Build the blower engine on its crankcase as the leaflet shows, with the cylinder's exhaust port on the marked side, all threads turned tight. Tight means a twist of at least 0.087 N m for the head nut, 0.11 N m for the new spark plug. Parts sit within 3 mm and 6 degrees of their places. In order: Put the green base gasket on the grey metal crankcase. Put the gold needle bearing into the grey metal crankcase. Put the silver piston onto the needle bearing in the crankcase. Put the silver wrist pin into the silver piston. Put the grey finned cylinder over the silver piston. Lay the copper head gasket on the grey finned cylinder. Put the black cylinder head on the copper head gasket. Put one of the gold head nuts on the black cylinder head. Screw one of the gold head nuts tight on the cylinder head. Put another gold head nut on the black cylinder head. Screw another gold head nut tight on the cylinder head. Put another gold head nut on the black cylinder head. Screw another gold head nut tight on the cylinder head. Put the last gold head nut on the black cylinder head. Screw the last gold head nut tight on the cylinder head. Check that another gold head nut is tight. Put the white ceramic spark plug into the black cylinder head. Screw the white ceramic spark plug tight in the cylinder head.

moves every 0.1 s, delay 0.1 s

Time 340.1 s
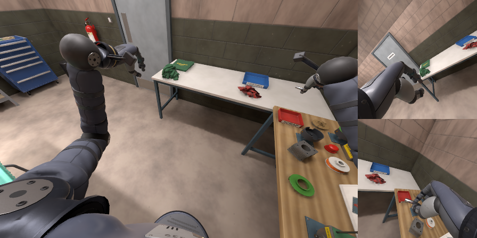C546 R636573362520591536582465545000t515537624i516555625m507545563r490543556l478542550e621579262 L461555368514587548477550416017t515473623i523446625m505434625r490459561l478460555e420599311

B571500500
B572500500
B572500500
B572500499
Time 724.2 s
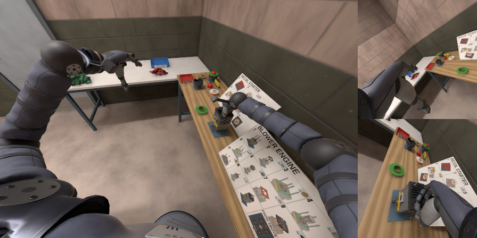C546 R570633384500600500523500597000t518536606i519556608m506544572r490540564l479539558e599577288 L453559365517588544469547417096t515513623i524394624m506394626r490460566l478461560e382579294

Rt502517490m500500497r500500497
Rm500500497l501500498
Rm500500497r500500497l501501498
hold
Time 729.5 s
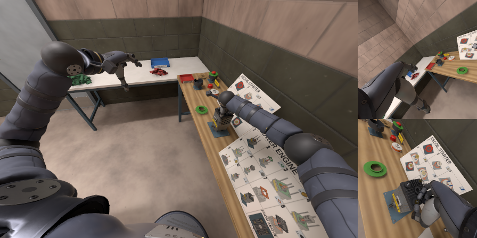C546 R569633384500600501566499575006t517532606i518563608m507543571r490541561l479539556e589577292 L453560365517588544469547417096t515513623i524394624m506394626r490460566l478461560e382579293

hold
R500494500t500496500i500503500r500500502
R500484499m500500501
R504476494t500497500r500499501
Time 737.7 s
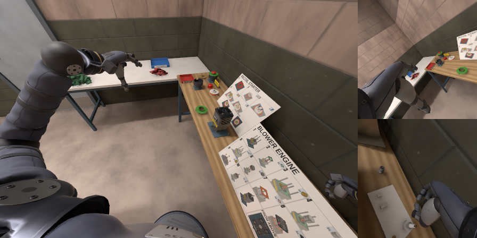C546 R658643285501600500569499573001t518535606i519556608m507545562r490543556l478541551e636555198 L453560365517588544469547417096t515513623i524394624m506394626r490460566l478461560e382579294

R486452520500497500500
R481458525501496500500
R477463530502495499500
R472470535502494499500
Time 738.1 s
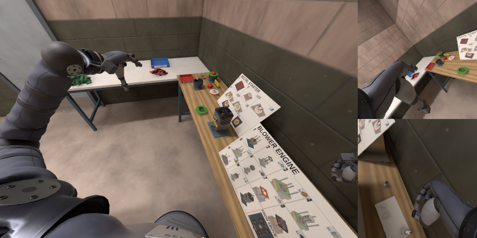C546 R651623295501600502564498576001t518535606i519556608m507545562r490543556l478541551e636553196 L453560365517588544469547417096t515513623i524394624m506394626r490460566l478461560e382579294

R468474539502493499500
R466477541503493498500
R465478542503493498500
R464478542503493498500e504511540
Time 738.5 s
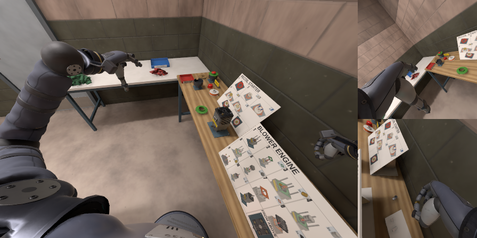C546 R636611312503600506556494582001t518535606i519556608m507545562r490543556l478541551e638558208 L453560365517588544469547417096t515513623i524394624m506394626r490460566l478461560e382579294

R464478542503493498500e501509544
R464477542504492498500e498507546
R464479542503492499500
R465480542503493499500
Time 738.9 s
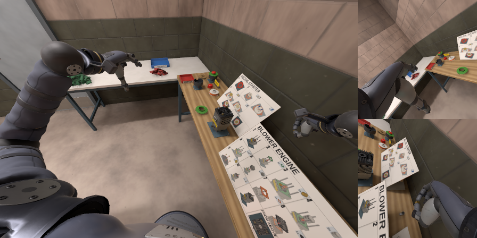C546 R620601331505599511546488588001t518535606i519556608m507545562r490543556l478541551e639562227 L453559365517588544469547417096t515513623i524394624m506394626r490460566l478461560e382579294

R466483542503493498500
R468490542502492498500
R469498542500491499500
R472509541499490500500e483504539
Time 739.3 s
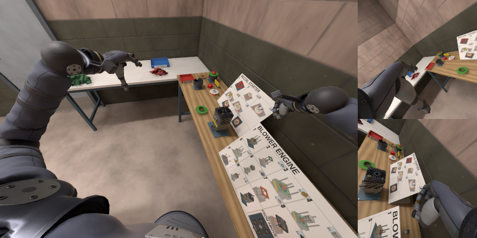C546 R606596349506599514535485592001t518535606i519556608m507545562r490543556l478541551e634565247 L453559365517588544469547417096t515513623i524394624m506394626r490460566l478461560e382579294

R475518541498489501500e481504537
R477527542496489501500
R478534542495488501500
R479538541495488501500
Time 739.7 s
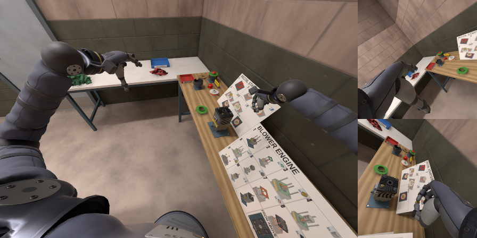C546 R594605368503600509519491598001t518535606i519556608m507545562r490543556l478541551e625567265 L453560365517588544469547417096t515513623i524394624m506394626r490460566l478461560e382579294

R480537540496488501500
R483533535496490501500
R487529527497492501500
R492523517498495500500
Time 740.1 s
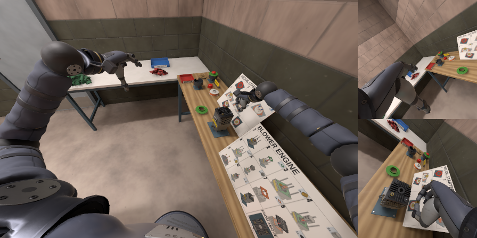C546 R585620384500600501503499600001t518535606i519556608m507545562r490543556l478541551e610572280 L453560365517588544469547417096t515513623i524394624m506394626r490460566l478461560e382579293

R497518509499498500500
R499515504500499500500
R500513501
R501508500
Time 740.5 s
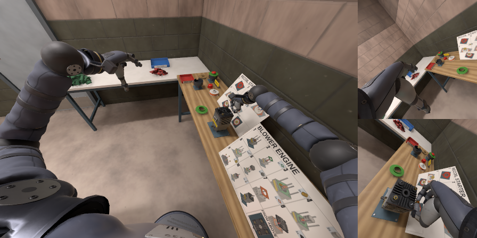C546 R583627388500600500499500600001t518535606i519556608m507545562r490543556l478541551e602575286 L453560365517588544469547417096t515513623i524394624m506394626r490460566l478461560e382579293

hold
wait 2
R500500499
hold
hold
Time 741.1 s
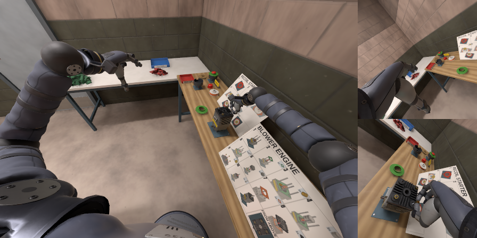C546 R584629388500600500499500600001t518535606i519556608m507545562r490543556l478541551e602576286 L453560365517588544469547417096t515513623i524394624m506394626r490460566l478461560e382579293

hold
R500504500
R500507501
R499507501
R499505500
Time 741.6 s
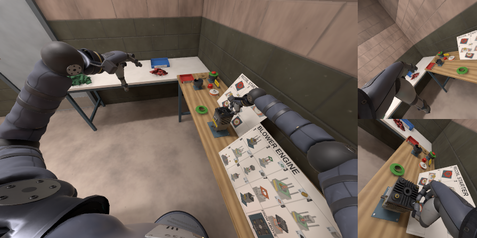C546 R584630388500600500499500600001t518535606i519556608m507545562r490543556l478541551e602577286 L453560365517588544469547417096t515513623i524394624m506394626r490460566l478461560e382579294

R500505499
R500505499
R501503500t501504499i501495497l500501500
hold
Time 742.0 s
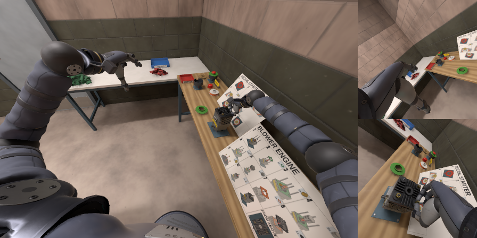C546 R583633388500600500499500600001t518535606i519556608m507545562r490543556l478541551e601578286 L453560365517588544469547417096t515513623i524394624m506394626r490460566l478461560e382579293

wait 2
Rt500502499i500499499m500500501r500500501l500500501
Rt500498499i500504500m500500502r500499502l500499502
Rt499498500i501505500m500500503
Rt496498500i504503500r500499502l501499502
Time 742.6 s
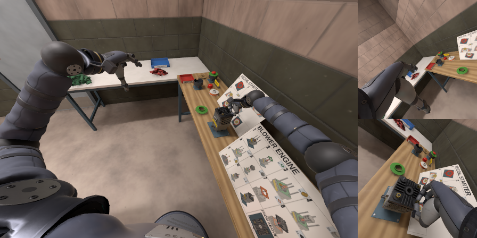C546 R584633388500600500499500600002t518534606i519557607m507545563r490543557l478542552e601578286 L453560365517588544469547417096t515513623i524394624m506394626r490460566l478461560e382579294

Rt493500500i507500500m500500502r500500502
Rt491501500i508497500m500499502r500500502l501500502
Rt494502500i505496500r500500502
Rt499504500i501495500m500500502
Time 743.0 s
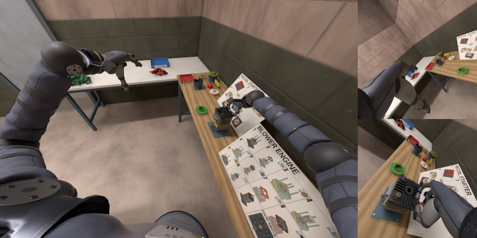C546 R584633388500600500499500600004t512533606i526559607m507545566r490542559l478541554e601578286 L453560365517588544469547417096t515513623i524394624m506394626r490460566l478461560e382579293

Rt503507499i496493498
Rt505508498i495492497r500500501
Rt505505499i496495498
Rm500500501l500500501
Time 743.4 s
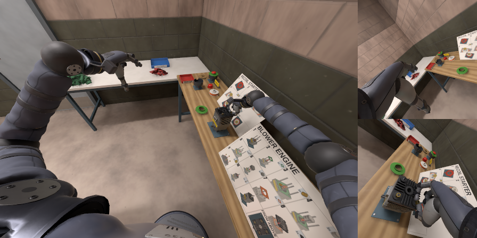C546 R584633388500600500499500600000t510537606i525553607m507545568r490542561l478541555e601578286 L453560365517588544469547417096t515513623i524394624m506394626r490460566l478461560e382579293

Rt505504498
Rt505504497i497496497
Rt506504497
Rt506505497i497496497
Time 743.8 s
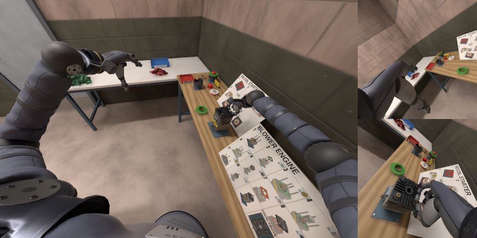C546 R584633388500600500499500600000t513536607i523554608m507545569r490542561l478541556e601578286 L453560365517588544469547417096t515513623i524394624m506394626r490460566l478461560e382579293

Rt506505497
Rt505506497
Ri499495498
Rt502499500i499502500
